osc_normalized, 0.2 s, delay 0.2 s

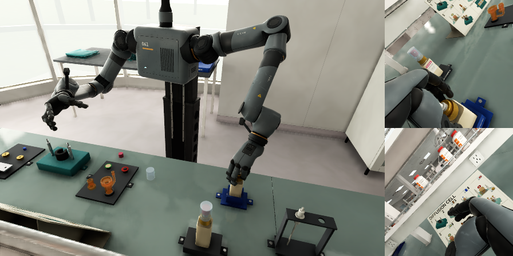R 582 -87 304, 19 97 -12, 98 -20 -6, 96, tips 17 -13 122, 29 106 124, 6 107 125, -18 107 121. L 424 497 120, -3 -1 -100, -95 31 3, 48, tips 17 -14 124, 26 -79 125, 6 -79 125, -13 -40 67. Camera 1027 576 669, -78 -34 -52, -41 91 3

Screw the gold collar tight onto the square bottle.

[0.000, 0.000, 0.000, 0.000, 0.000, 0.000, -1.00, 0.000, 0.000, 0.000, 0.000, 0.000, 0.000, 0.000, 0.000, 0.000, 0.000, 0.000, 0.000, 0.002, 0.007, 0.004, 0.014, -0.001, 0.089, 0.00, 0.000, 0.000, 0.000, 0.000, 0.000, 0.000, 0.000, 0.000, 0.000, 0.000, 0.000, 0.000]
